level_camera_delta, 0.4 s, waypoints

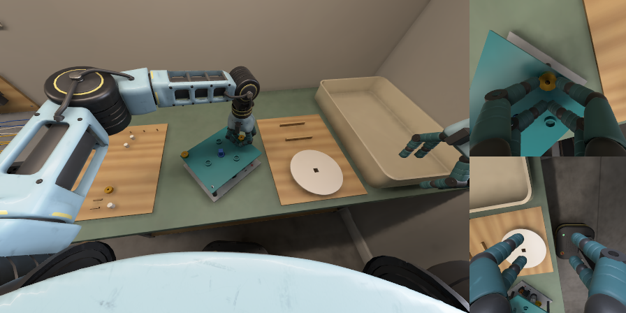R 431 312 173, 1 100 0, -3 0 -100, 63, tips 19 -40 131, 19 40 131, -19 40 131, -19 -40 131. L 19 451 367, 0 100 1, 96 1 -28, 19, tips 18 17 131, 19 -18 131, -19 -7 128, -19 6 127. Base. Camera 1350, 0 84 55, 100 0 0

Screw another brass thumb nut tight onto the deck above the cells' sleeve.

R500500500500500500501t500500500i500501500m500501501 L487500515499623500486t500490496i500517494m500505497r500496498 B500500500
